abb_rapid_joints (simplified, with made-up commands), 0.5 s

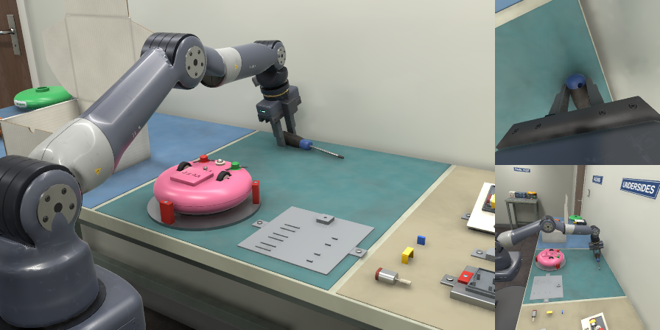R joints -4 73 20 -3 71 -77, 794 46 19, 27 -3 -96, 95 -13 28, 34. Torso joints 398. Base. Camera -317 -677 464, 74 57 -36, 59 -80 -5
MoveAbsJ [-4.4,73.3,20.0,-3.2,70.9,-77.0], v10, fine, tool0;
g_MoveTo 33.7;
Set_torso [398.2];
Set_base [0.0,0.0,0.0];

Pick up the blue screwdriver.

MoveAbsJ [-2.3,69.2,23.4,4.3,70.5,-81.7], v60, fine, tool0;
g_MoveTo 0.4;
Set_base [0.0,-0.1,0.0];
